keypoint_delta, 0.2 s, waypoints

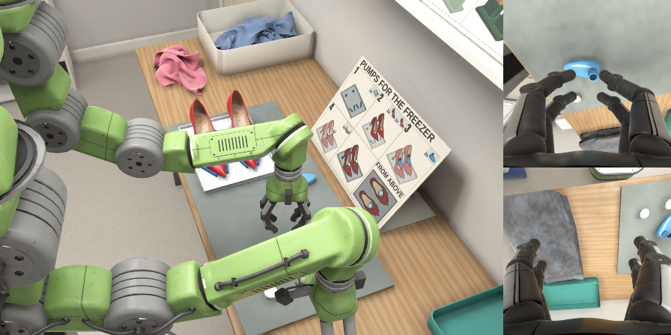R 122 786 385, 0 100 0, -26 0 97, 126, tips 18 -74 147, 18 74 147, -18 74 147, -18 -74 147. L 74 914 698, -1 99 -12, 100 1 1, 31, tips 19 24 147, 18 -24 146, -18 -23 146, -18 24 146. Base. Camera 1041, 0 72 69, 100 0 0

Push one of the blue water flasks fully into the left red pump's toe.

R500500500500500500500500500 L511516465505499495496499499t500500500i500500500m500500500r500500500 B500500500
